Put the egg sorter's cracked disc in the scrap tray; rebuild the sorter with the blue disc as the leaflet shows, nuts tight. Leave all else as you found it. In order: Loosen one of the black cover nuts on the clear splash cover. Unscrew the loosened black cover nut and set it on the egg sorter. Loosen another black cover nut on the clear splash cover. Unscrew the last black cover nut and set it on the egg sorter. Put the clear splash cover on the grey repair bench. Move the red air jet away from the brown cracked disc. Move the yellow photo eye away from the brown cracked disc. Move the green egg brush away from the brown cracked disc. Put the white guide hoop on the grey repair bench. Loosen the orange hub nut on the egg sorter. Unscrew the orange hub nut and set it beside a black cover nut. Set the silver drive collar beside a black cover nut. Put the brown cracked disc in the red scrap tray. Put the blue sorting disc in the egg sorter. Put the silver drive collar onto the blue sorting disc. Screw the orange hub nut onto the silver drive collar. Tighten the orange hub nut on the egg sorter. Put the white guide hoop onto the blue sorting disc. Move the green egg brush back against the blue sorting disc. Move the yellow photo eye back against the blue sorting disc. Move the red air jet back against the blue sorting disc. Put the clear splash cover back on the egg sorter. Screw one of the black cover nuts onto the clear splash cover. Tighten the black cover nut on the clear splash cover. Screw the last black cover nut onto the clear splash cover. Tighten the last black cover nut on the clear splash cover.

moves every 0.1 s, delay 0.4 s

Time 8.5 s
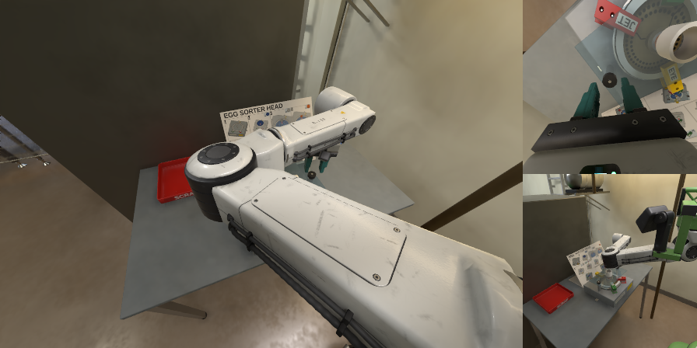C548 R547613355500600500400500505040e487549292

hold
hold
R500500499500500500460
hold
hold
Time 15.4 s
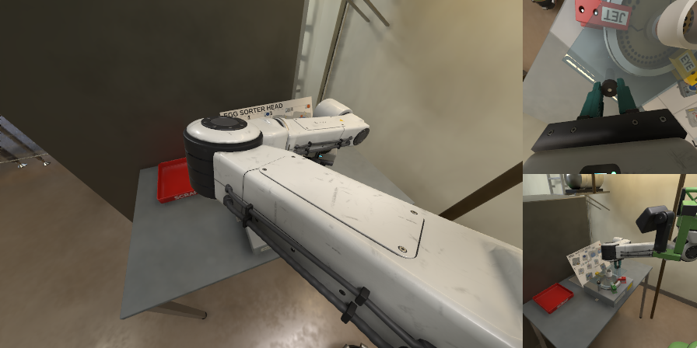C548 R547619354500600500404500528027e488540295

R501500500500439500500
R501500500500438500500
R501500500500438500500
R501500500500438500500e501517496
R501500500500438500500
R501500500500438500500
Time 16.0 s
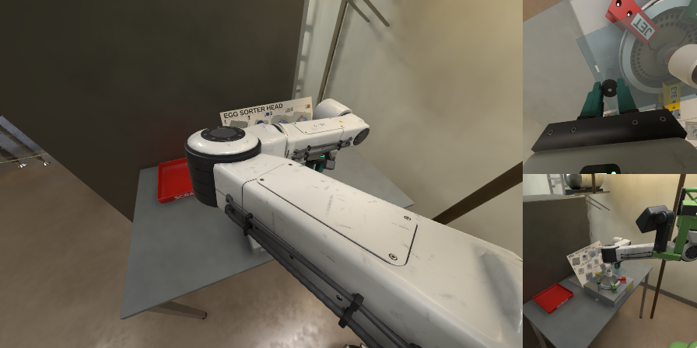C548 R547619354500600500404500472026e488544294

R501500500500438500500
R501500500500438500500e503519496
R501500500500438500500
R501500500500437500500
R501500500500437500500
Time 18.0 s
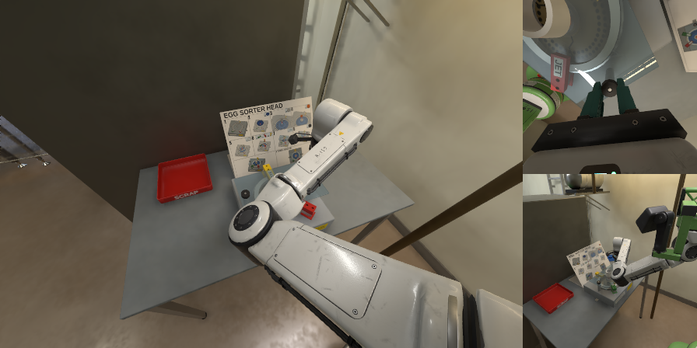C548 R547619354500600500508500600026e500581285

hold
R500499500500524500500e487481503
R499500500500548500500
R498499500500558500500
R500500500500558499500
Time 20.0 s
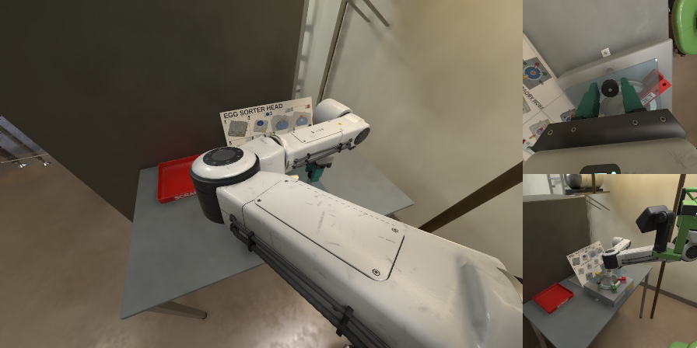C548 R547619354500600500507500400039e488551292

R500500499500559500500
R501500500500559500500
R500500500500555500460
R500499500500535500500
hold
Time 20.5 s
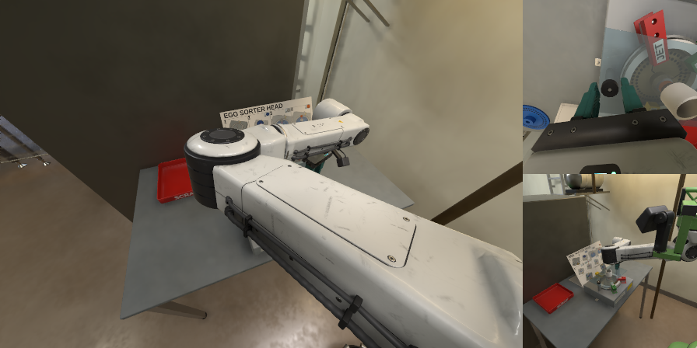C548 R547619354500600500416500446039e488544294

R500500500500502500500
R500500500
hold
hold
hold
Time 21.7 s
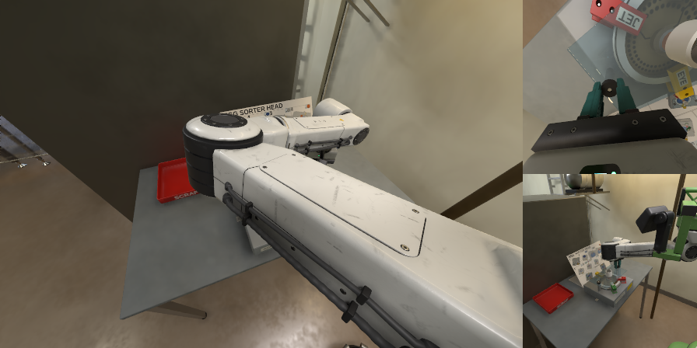C548 R547619354500600500400500503026e488539295

R501499500500438500500
R501499500500438500500
R501499500500438500500
R501499500500438500500e502517496
R501499500500439500500
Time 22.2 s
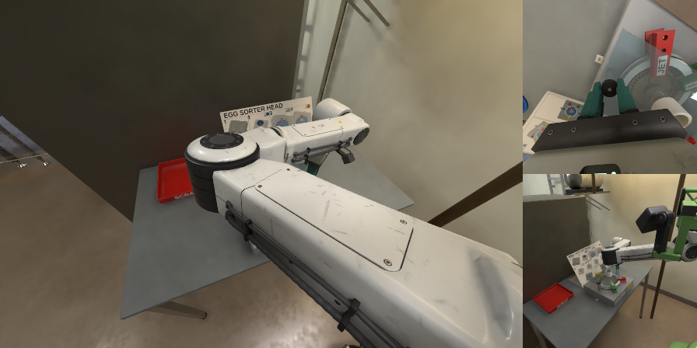C548 R546619354500600500452500412026e488545293

R501499500500439500500
R501499501500438500500
R501499501500438500500e505519497
R501499501500438500500
R500499501500439500500
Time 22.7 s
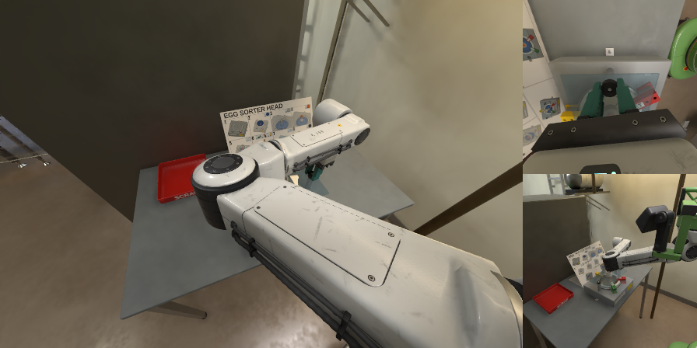C548 R546619354500600500558500418026e488554291

R500499501500439500500
R500499501500438500500e509522496
R500499501500438500500
R500499501500438500500
R500499501500442500513
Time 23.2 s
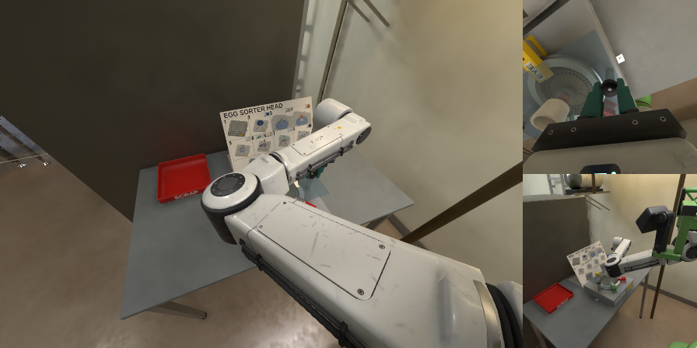C548 R547619354500600500599500517026e491563289

R500499501500463500500
hold
R500499501500498500500
hold
hold
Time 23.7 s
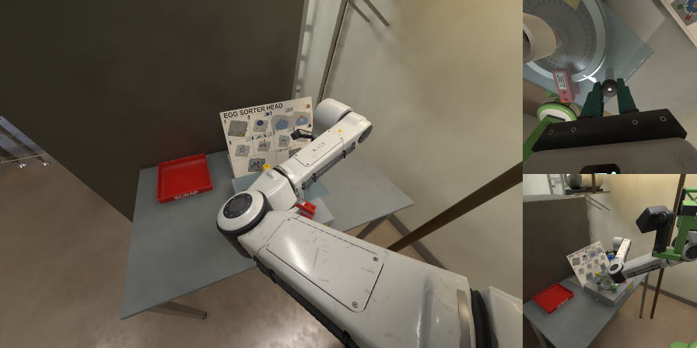C548 R547619354500600500533500594026e495574287

hold
R500500500
hold
hold
hold
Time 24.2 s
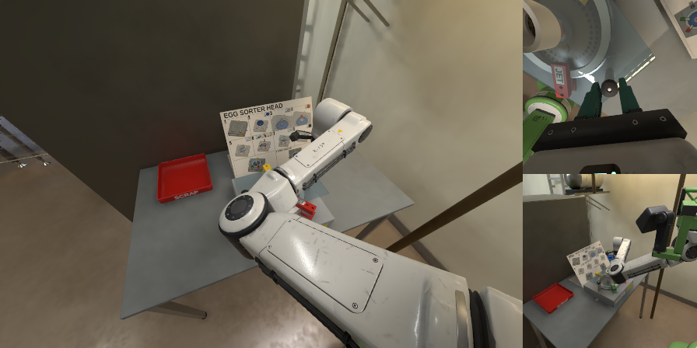C548 R547618355500600500528500596037e496575287

R500500499500524500500
R500499499500548500500
R499499499500558500500
R500500500500558499500e492483503
R500500500500558499500
R500499500500559499500
R500499500500559500500
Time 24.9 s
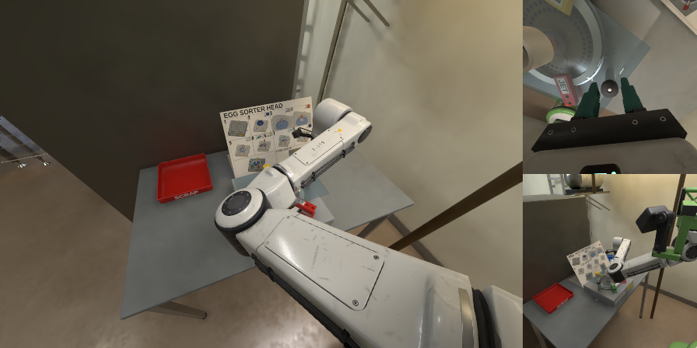C548 R547619354500600500558500581039e494571287

R501499500501559500500
R501500500501559500500e496485503
R500500499500559500500
R500499500500558500500
R500499500500558499500
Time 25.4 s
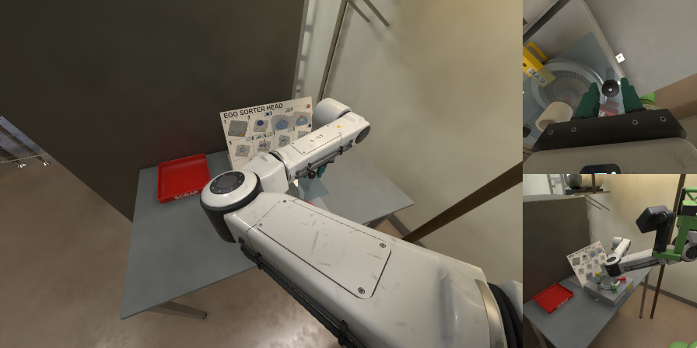C548 R546619354500600499599500488039e490561290

R500499500500559499500e498487503
R500500500500559500500
R500500500500559500500
R500499500500559500500
R500499500500558500500
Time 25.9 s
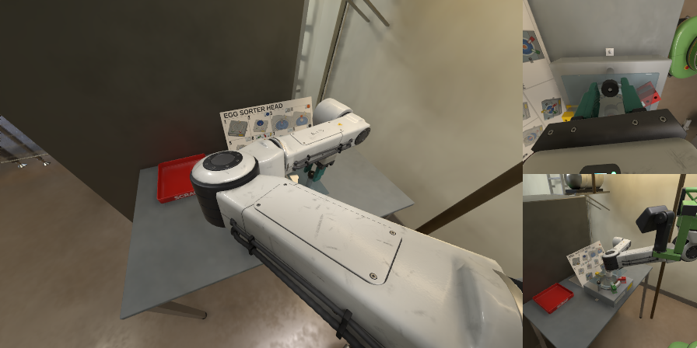C548 R547619354500600500538500407039e488552291

R500499499500558500500e500491502
R500499500500559500500
R500500500500559500500
R500500500500559500500
R500500499500555500460
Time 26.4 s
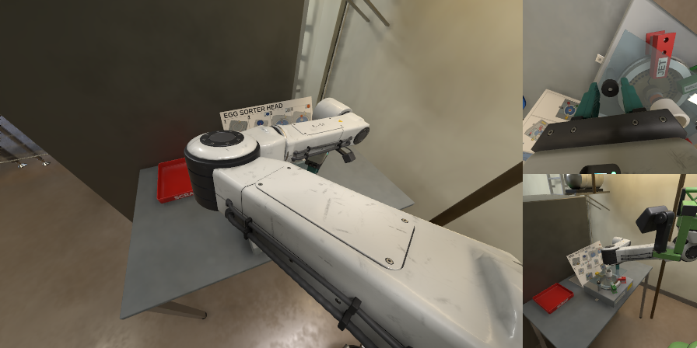C548 R547618354500600500436500423039e488544294

R500499500500535500500
R500499500500513500500
hold
hold
hold
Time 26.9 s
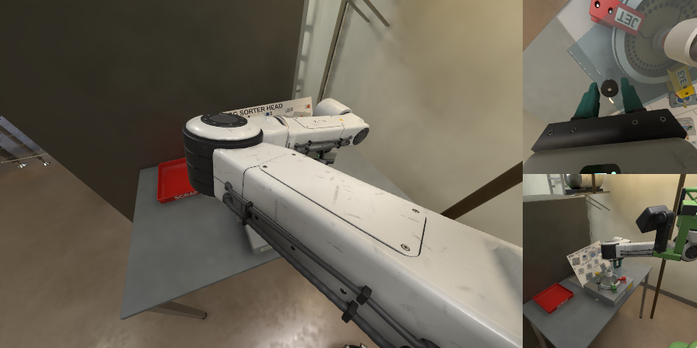C548 R547619354500600500401500517039e488539295

hold
hold
R500500500500476500500
R500500500500452500500e498512496
R500500500500442500500
R500500500500441500500
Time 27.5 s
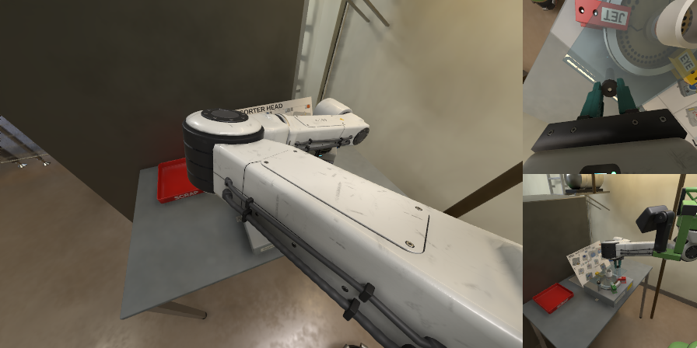C548 R547619354500600500404500528026e488538295

R500500500500441500500
R500500500500441500500
R500500500500440500500e500515496
R500500500500440500500
R500500500500441500500
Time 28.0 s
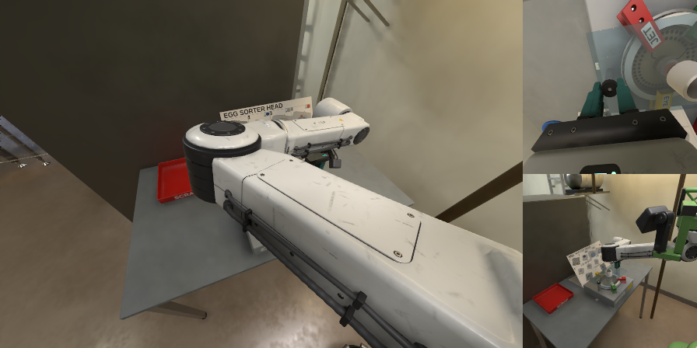C548 R547618354500600500411500454026e488542294

R500500500500441500500e501515496
R500500500500440500500
R500500500499440500500
R500500500499441500500e504517497
R500500500499441500500
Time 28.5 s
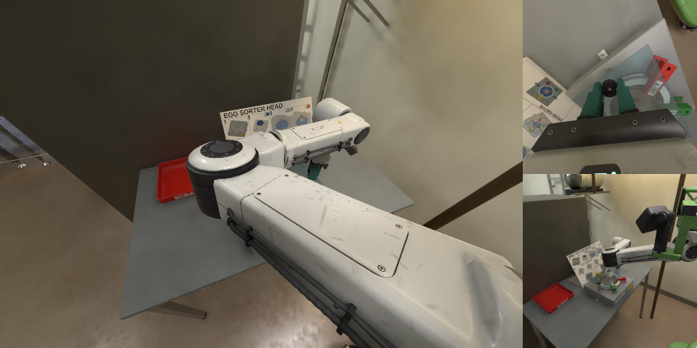C548 R547618354500600500499500400026e488549292

R500500500500441500500
R500500500500441500500
R500500500499441500500e506520496
R500500500500440500500
R500500500500440500500
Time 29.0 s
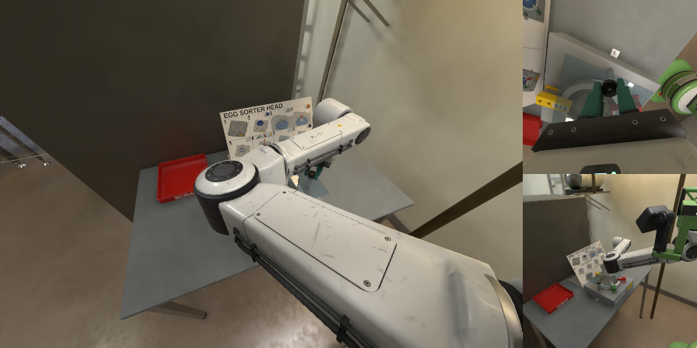C548 R547618354500600500588500452026e489558290

R500500500500441500500
R500500500500441500500
R500500500500441500500e512523495
R500500500500441500500
R500500500500444500500
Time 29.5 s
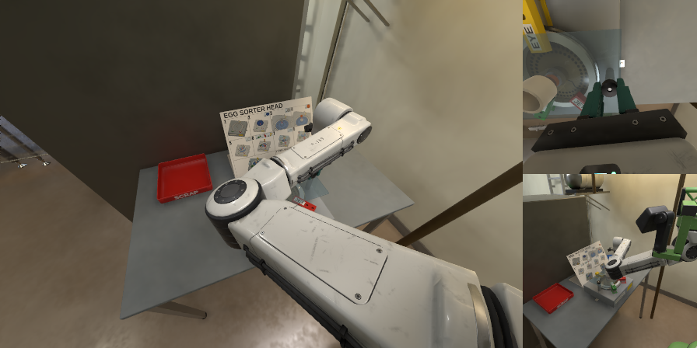C548 R547618354500600500584500555026e492567288

R500498500500464500500
R500496500e498497501
R500497500500498500500e495492502
hold
hold
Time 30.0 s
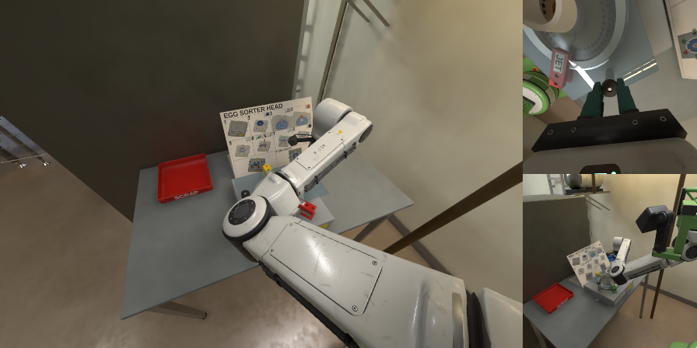C548 R546618354500600500493500600026e498578286

R500490500e494489503
R500481501500503500500e488475507
R497477507500513500500e484460512
R494480514500526499500e488459514
R491485521500538499500
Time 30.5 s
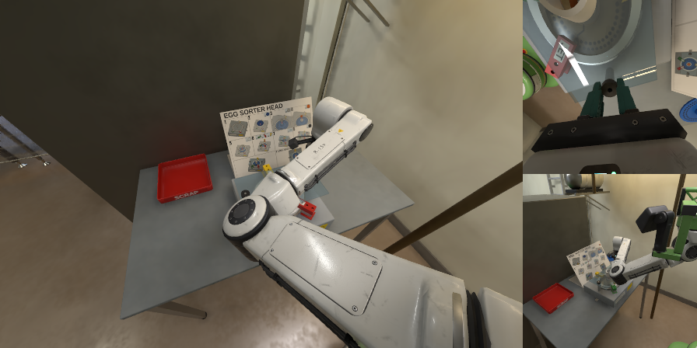C548 R547618354500600500481500598026e497577286

R490491526500546500500
R489497528501550500500
R489502528501551500500
R489508528501551500500
R489514528500550500500
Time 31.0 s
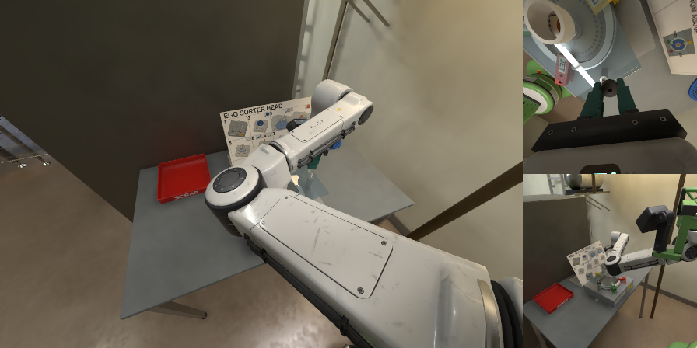C548 R544608360500600500515500599026e492560292

R488523527500549500500
R489532525501547499500
R492540520501537500500
R494543514501526500500
R498539507501514500500
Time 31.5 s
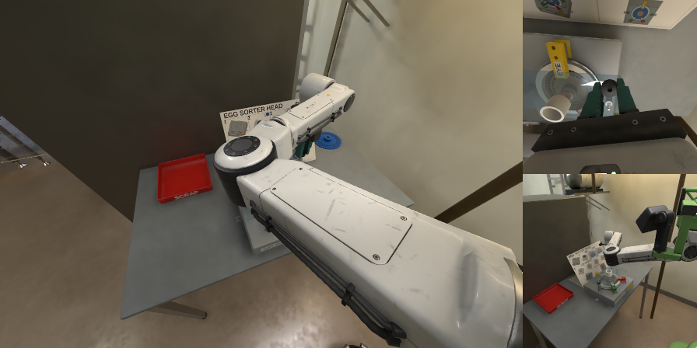C548 R538611375500600499588501548026e496551300

R499531502501506500500
R500522500
R500515499500501500513
R500508499
hold
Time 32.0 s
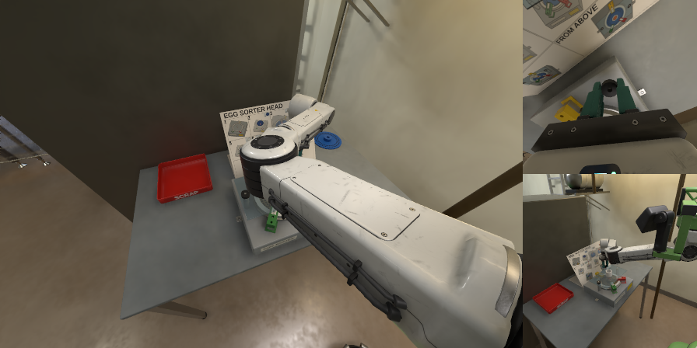C548 R535630384500600499600500492026e505556305

hold
hold
hold
hold
hold
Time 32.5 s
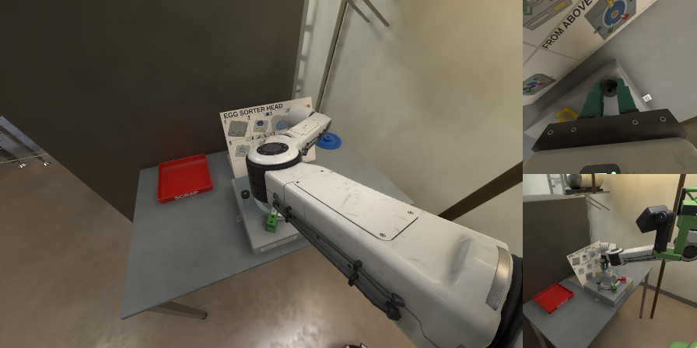C548 R534637384500600500599500490027e507559305

R500488500e497498499
R500475500
R497461498500503500500
R494454493500507500500
R487452486500514500500
R481457478500522500500
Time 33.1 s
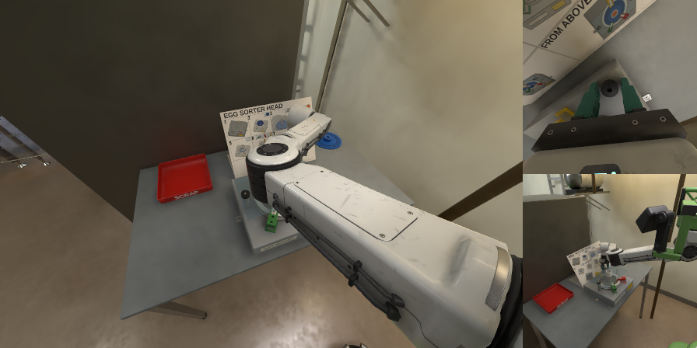C548 R535636384500600500599500490039e506559305

R474465471500530500500
R469474466499536500500
R465483462499539500500
R464490460499541500500e468492460
R463496460500542500500e470496456
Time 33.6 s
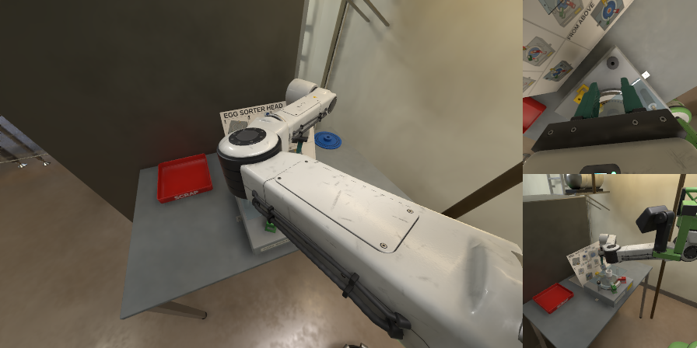C548 R530613379500600501596500470039e495548300

R464500460500542500500e474497457
R464504460499542500500
R464507460499541500500
R464511461499540500500
R467514463500538500500
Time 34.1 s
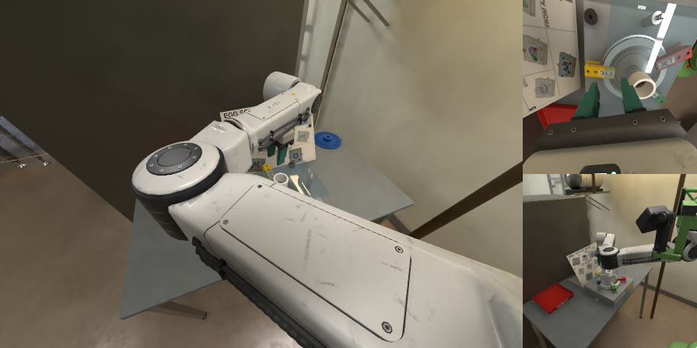C548 R512605360500600501553501415039e477542280

R474515471500531500500
R482515479500525500500
R491513489499528500500
R497512496499533500500e500503498
R499510501500531500500
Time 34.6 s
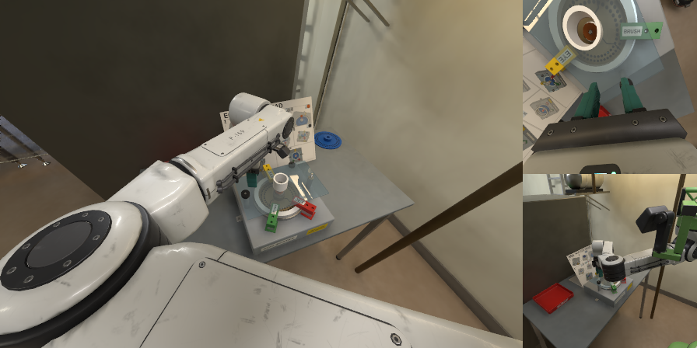C548 R493610339500600500483500401039e467540257

R500511500500524500500
R500508500500514500500
R501506500500506500460
hold
R500501500
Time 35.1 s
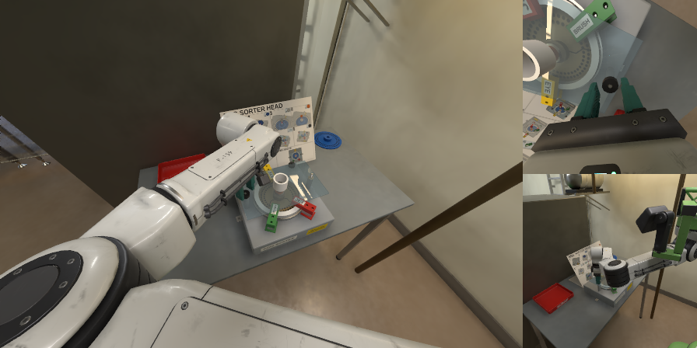C548 R488617334500600500435500424039e466542252

hold
hold
hold
hold
hold
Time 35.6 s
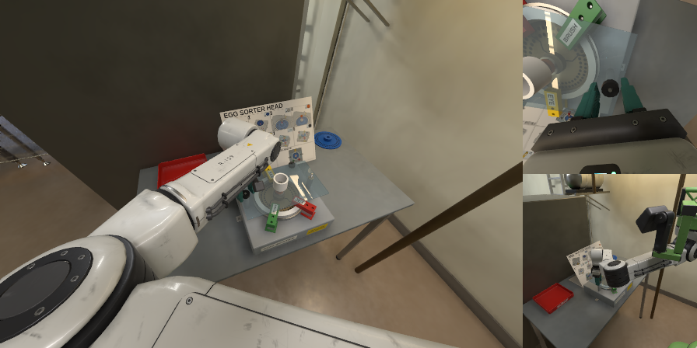C548 R488619334500600500425500433037e466543252

R501500500500475500500
R501499500500450500500
R501499500500439500500e502515496
R501499500500438500500
R501499500500438500500
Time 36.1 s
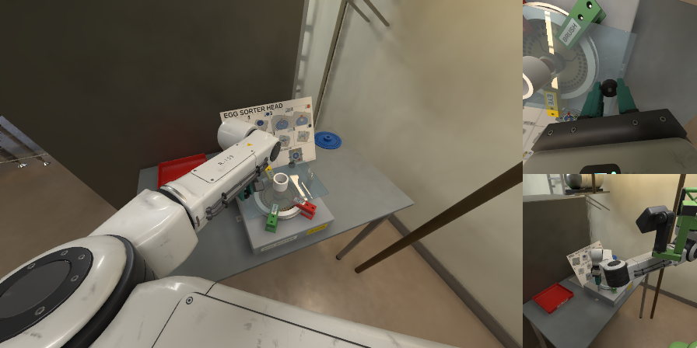C548 R487619334500600500428500431026e466543252

R501499501500438500500e503516498
R501499501500438500500
R501499501500438500500
R501499501500438500500e505518499
R501499501500438500500
